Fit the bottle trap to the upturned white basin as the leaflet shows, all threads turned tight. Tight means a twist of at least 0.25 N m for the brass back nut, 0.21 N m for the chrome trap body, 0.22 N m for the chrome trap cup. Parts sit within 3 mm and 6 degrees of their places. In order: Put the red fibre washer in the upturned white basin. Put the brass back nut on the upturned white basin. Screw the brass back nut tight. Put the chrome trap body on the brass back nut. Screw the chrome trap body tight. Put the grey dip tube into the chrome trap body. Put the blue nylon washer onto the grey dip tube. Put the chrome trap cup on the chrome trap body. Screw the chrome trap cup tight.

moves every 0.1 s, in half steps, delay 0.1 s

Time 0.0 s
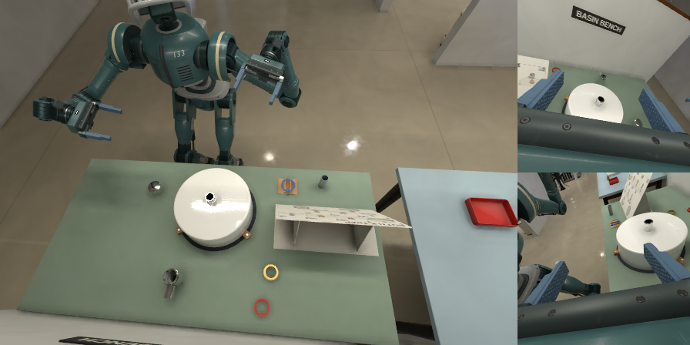C561 R368664398594533495493505400110e301693458 L493634396461524411408485537110e532692457

hold
R500506500 L500506500
R500520500e500518500 L500520500e500520500
R500536500e500536500 L500536500e500536500
R500548500e500546500 L500548500e500548500
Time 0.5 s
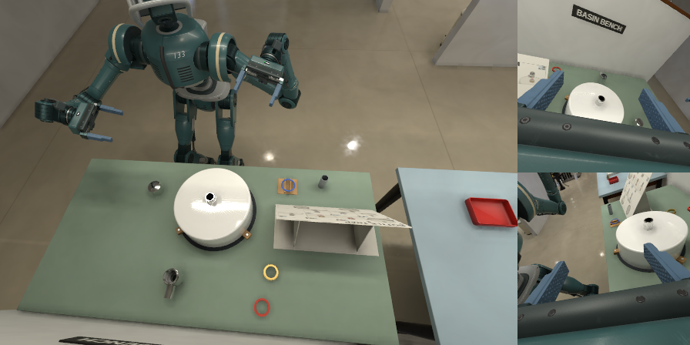C561 R368667398594533495493505400110e301694458 L493637396461524411408485537110e532694457

R500550500e501548502 L500550500e498550501
R500546500e500546500 L500546500e498546501
R500534500e501538496 L500534500e505532497
R500516500e499522496 L500518500e507516498
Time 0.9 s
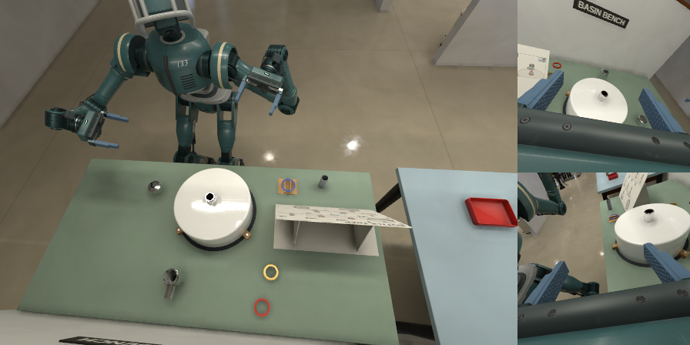C561 R368677398594533495493505400110e301704459 L493647396461524411408485537110e532705458

L500504500
hold
hold
hold
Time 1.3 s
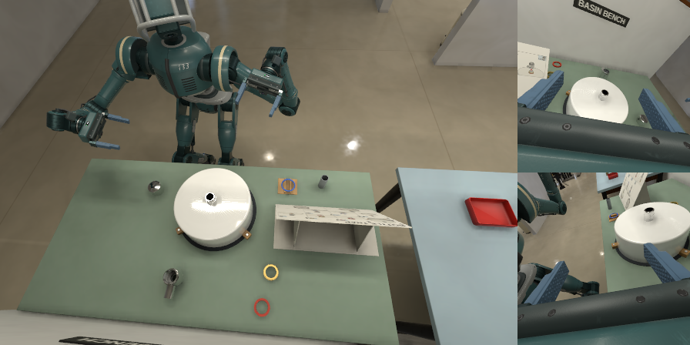C561 R368678398594533495493505400110e301707458 L493648396461524411408485537110e533706457

R490504497502506501472
R479508492505512504500
R462512487509522507500
R449516481512532508500
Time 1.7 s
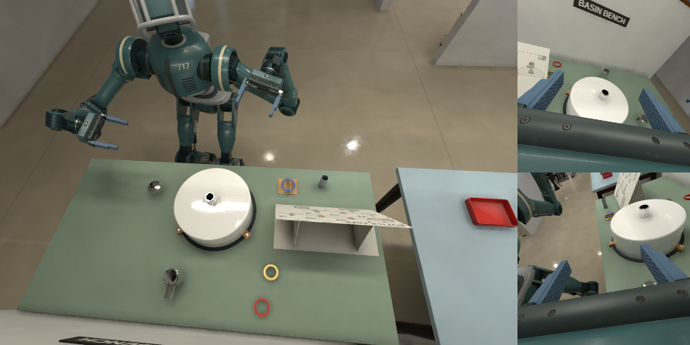C561 R365679397593534490487507401097e300706460 L493648396461524411408485537110e533706457

R439518481514538508500
R435520479516538509500
R433520479516538509500
R432520476514540510500
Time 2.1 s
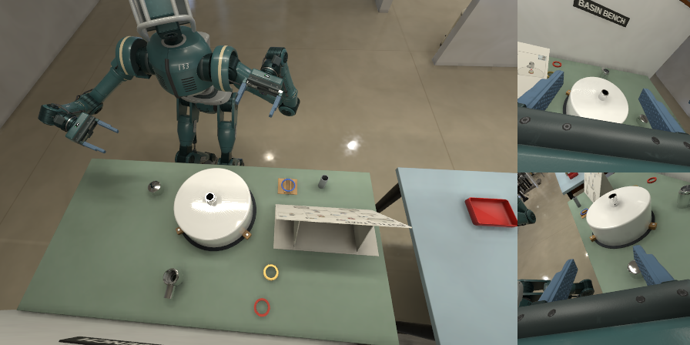C561 R353683393586542470461516409082e294704468 L493648396461524411408485537110e533706457

R431520478516540511500
R431520480516540509500
R431522480516540509500
R431522480516540511500
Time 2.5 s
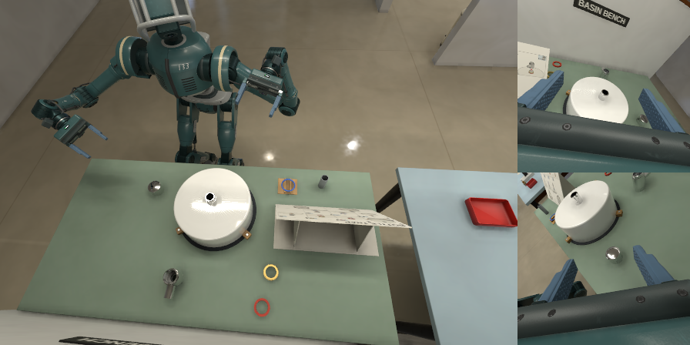C561 R338687388571552453436522427082e288700475 L493648396461524411408485537110e533706457

R433520481516540511500
R430518482514540510500
R430520482514538508500
R430520482516538509500
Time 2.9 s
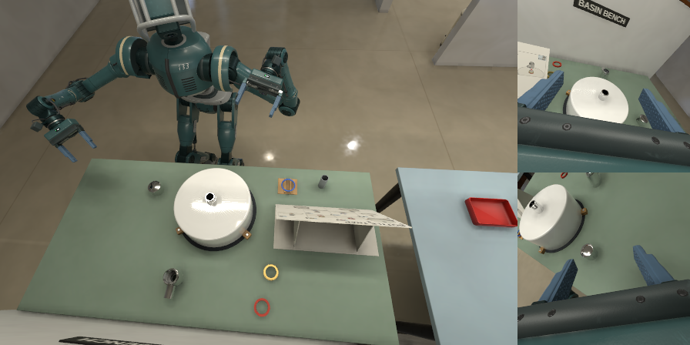C561 R324692384552563442416523451082e285695480 L493648396461524411408485537110e533706457

R430520484516540511500
R429520486516540511500
R429520486516540511500
R429520486516540511500
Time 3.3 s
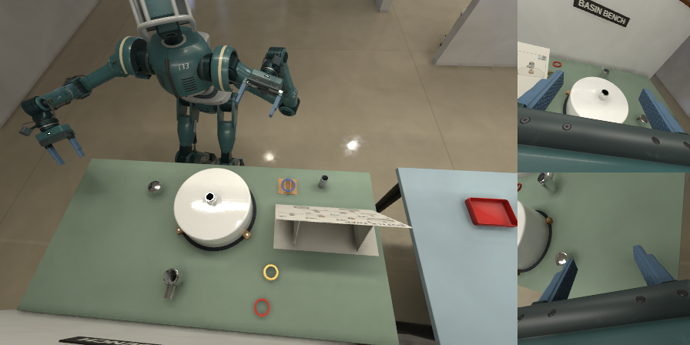C561 R309696381530573438405521479082e283692481 L493648396461524411408485537110e533706457

R431520487516538509500
R431520487514538508500
R430520489516540511500
R430518489516540511500
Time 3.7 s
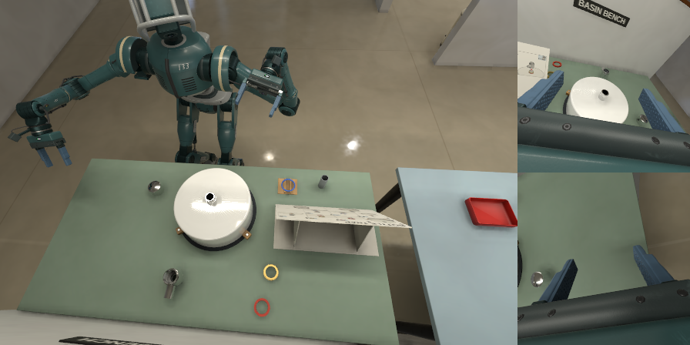C561 R294700378507581441402515509082e283689478 L493648396461524411408485537110e533706457

R430518489516540511500
R432518489514538508500
R440516491514534508500
R448514493512530508500
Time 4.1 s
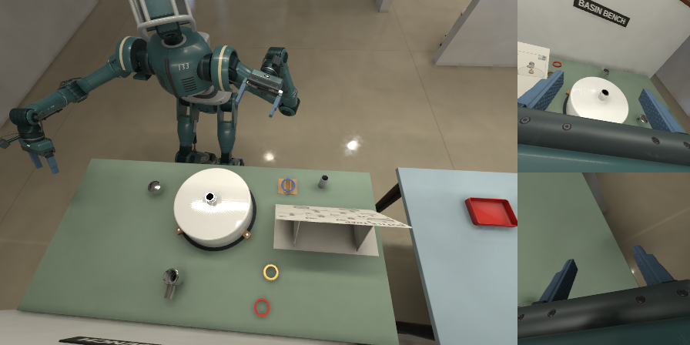C561 R280704376487587452407506537082e285688471 L493648396461524411408485537110e533706457

R464510496509522507500
R480506498505512504500
R490502499501506502500
hold
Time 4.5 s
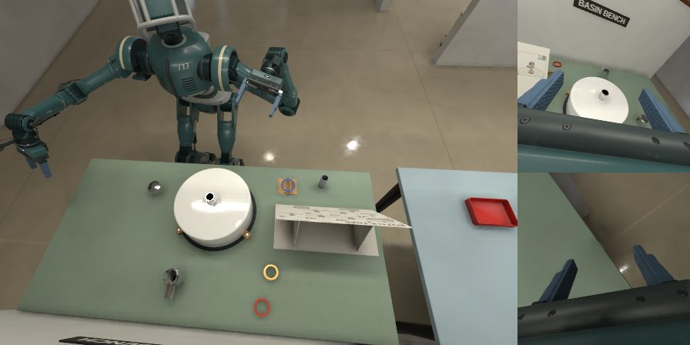C561 R273706375477589459413500549082e287686466 L493648396461524411408485537110e533706457

hold
hold
hold
B501502501
B502505503
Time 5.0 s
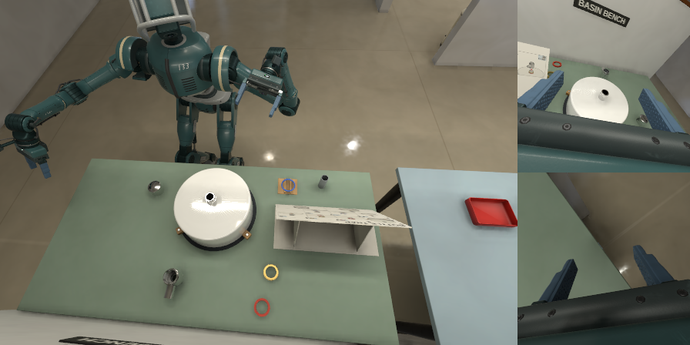C561 R273706375477588459413500550082e287686466 L493648396461524411408485537110e533706457

B504508505
B505511507
B506514508
B507516510
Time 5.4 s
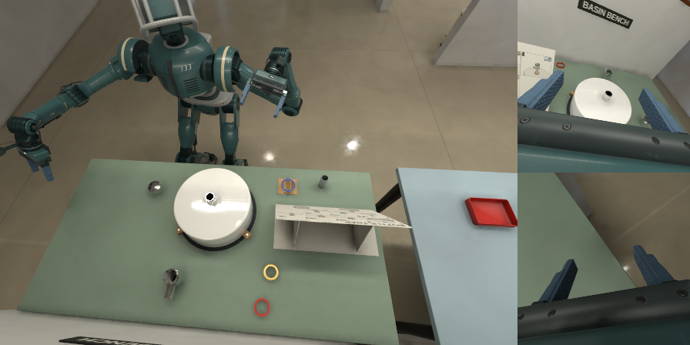C561 R278706370477588459412500548082e290687463 L497648395462524411408485535110e536706457

B508519511
B509521513
B510523514
B511525515
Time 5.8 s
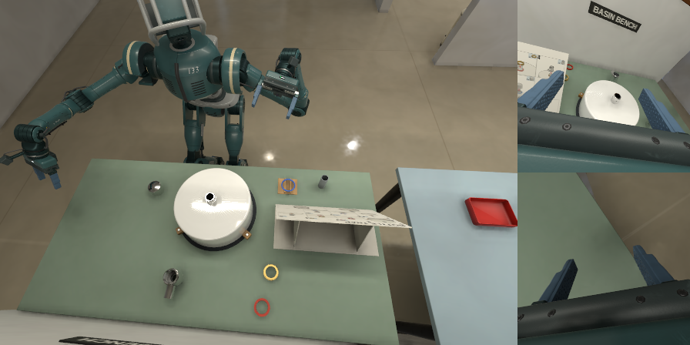C561 R290706361479588458411500545082e298687454 L508648393465524409406485532110e544706456

B512528517
B513530518
B514532519
B514534520
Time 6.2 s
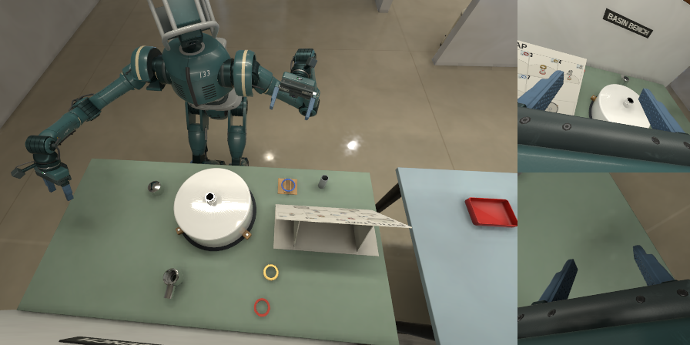C561 R308706347481588457409500541082e310686441 L524648390470524408405485527110e556706455

B515535521
B515536522
B516537523
B517539524
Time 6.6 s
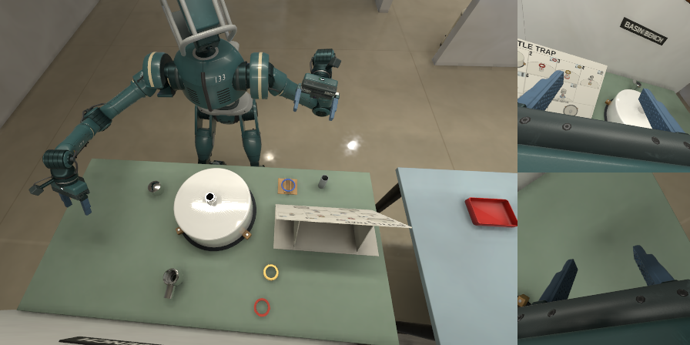C561 R330706331484588456406500535082e327686426 L543648388476524406403485521110e571706455

B517540524
B517541524
B517542525
B518541525
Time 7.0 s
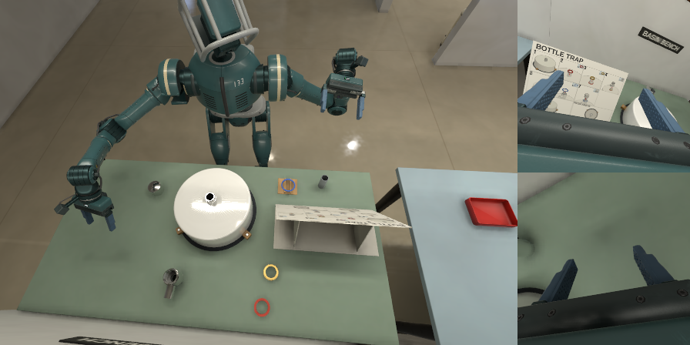C561 R358706316487588455404500528082e347686410 L566648387482524405402485514110e589706456

B518542526
B518542525
B518542525
B518542525
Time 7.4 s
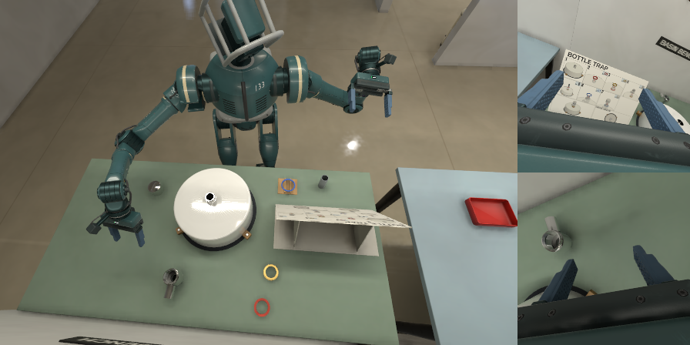C561 R387706301490588454402500521082e370686394 L590648388489524404401485507110e607706458

B517541525
B517541525
B517539524
B516538523
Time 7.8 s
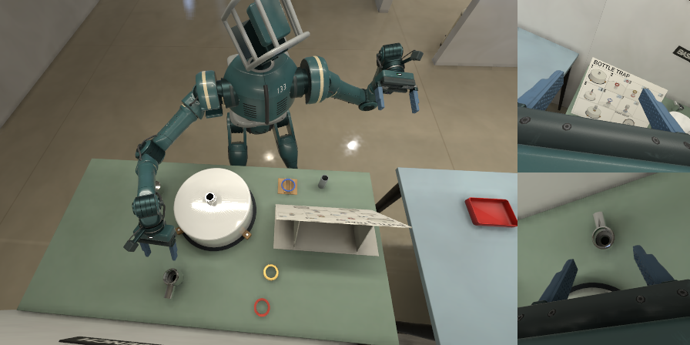C561 R417706289493588453401500514082e393686381 L613648390496524403401485500110e625706461

B516538523
B515537522
B515535521
B514533520
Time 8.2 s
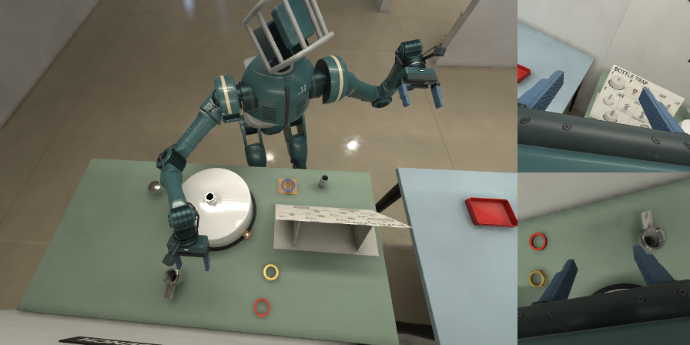C561 R444706280496588453400500507082e415686370 L633648394503524403401485493110e641706465

B514531519
B512528517
B512526516
B511525515
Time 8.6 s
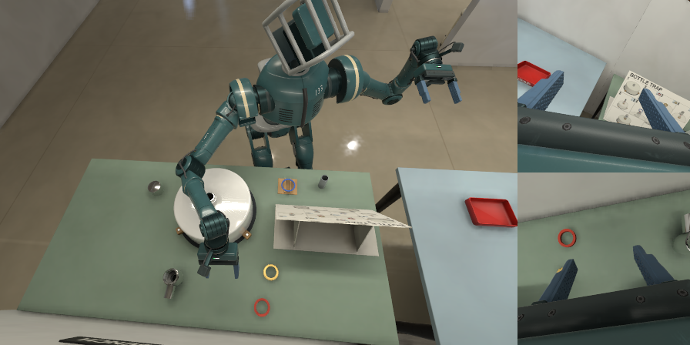C561 R467706274499588453400500502082e434686362 L650648397508524403402485488110e654706470

B510523514
B508520512
B507517510
B507515509
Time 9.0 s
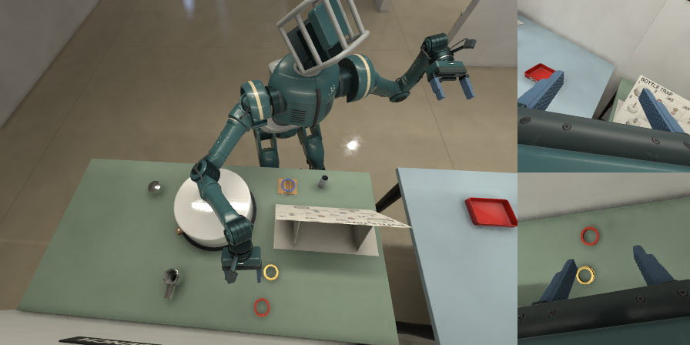C561 R484706270501588453400500498082e448686357 L662648401512524404402485484110e664706474

B506513508
B504509506
B503506504
B502504502
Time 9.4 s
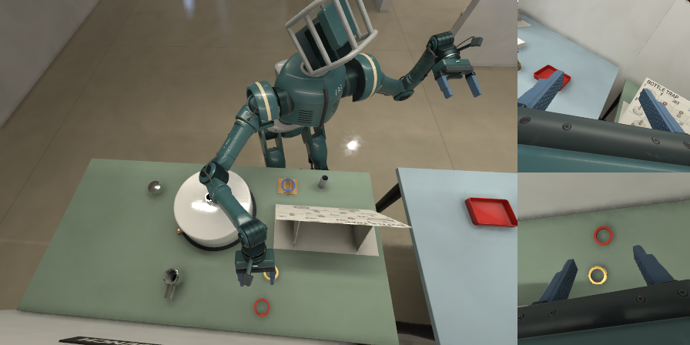C561 R493706269502588453400500496082e456686354 L668648403514524404403485482110e669707476

hold
hold
hold
hold
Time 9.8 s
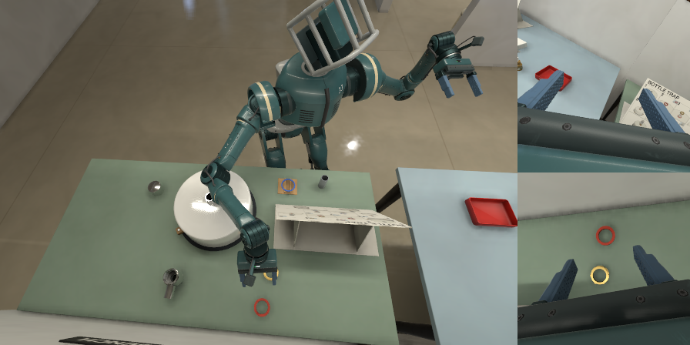C561 R494706268502588453400500496082e457686353 L669648403514524404403485482110e670707476

hold
hold
R500510494
R501524486
R501548472
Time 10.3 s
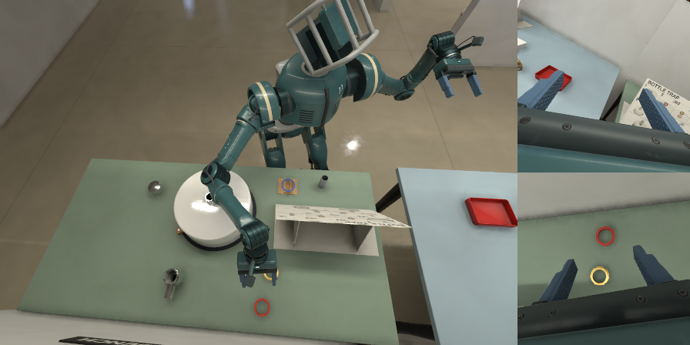C561 R494707268502588453400500496082e457687353 L669648403514524404403485482110e670706476

R504566459
R502578452500498500500
R503582449
R502580452
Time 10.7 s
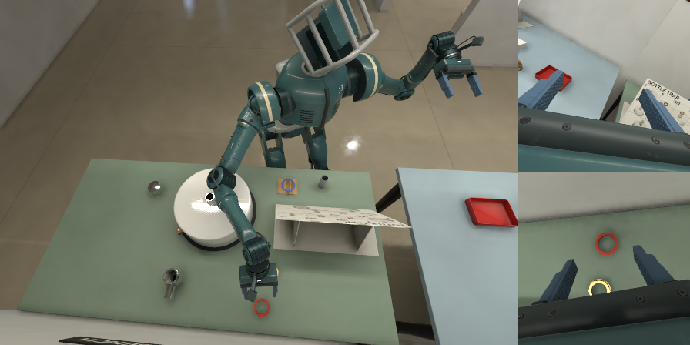C561 R495721259502588453400500495082e462690351 L669648403514524404403485482110e670706476

R504574456
R502554466
R503534479
R501514489
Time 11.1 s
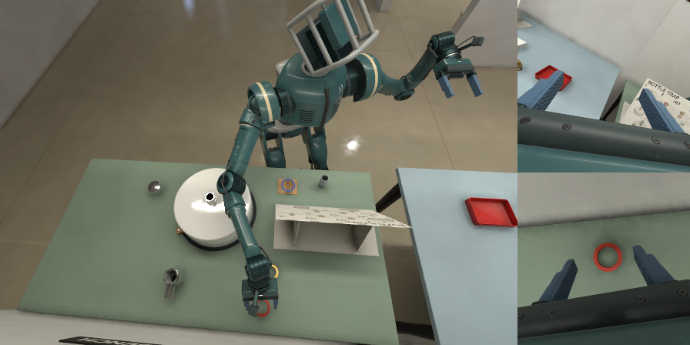C561 R495735251502588453400500495082e471693348 L669648403514524404403485482110e670706476

hold
R500498500500498500500
hold
hold
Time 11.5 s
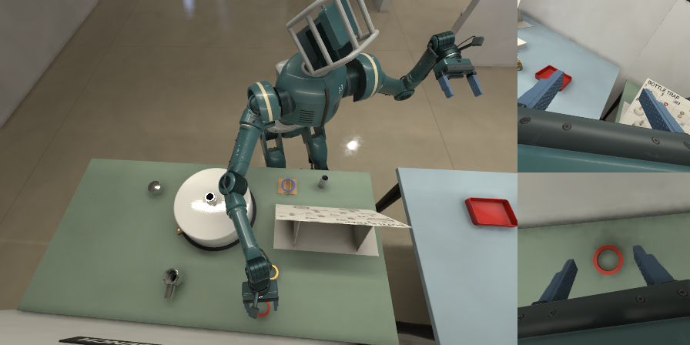C561 R495736250503588453400500494082e472693348 L669648403514524404403485482110e670706476

R500516500
R499534499
R500552500
R500558500
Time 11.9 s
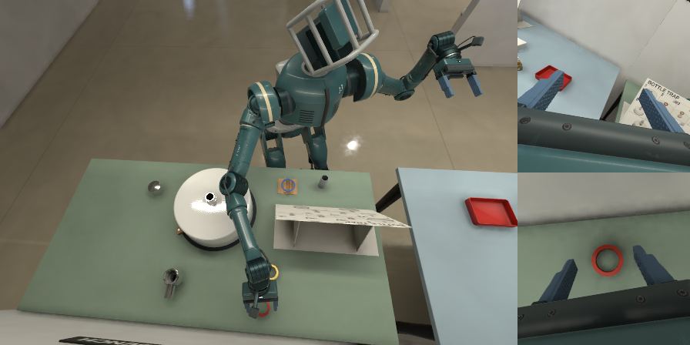C561 R495740250503588453400500494082e473694348 L669648403514524404403485482110e670706476

R500552500
R500540500
R500524500
R500516500
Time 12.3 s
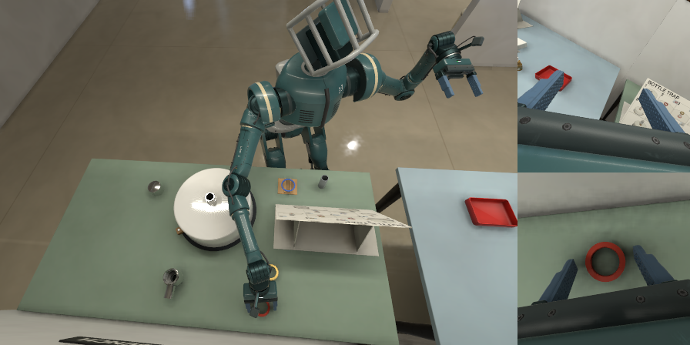C561 R495750250503588453400500494082e475697349 L669648403514524404403485482110e670706476

hold
hold
hold
R500500500500500500460
R500500500500500500460
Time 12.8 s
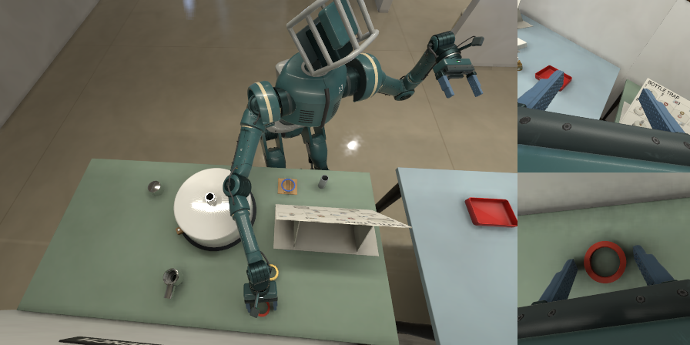C561 R495751250503588453400500494082e475698349 L669648403514524404403485482110e670706476

R500500500500500500460
R500500500500500500460
R500500500500500500460
R500500500500500500490
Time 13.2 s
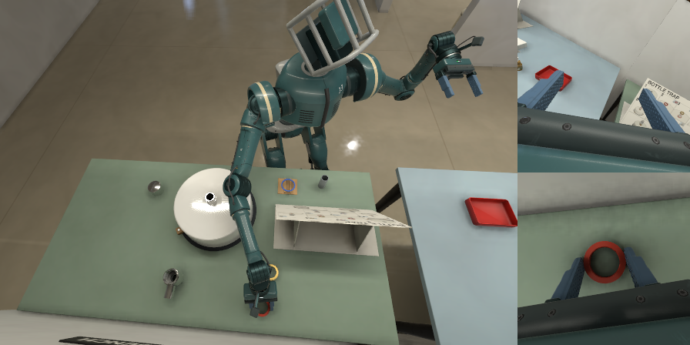C561 R495751250503588453400500494058e475698349 L669648403514524404403485482110e670706476

R500498500500500500490
R500488500500500500490
R499472501
R500450508500502500500
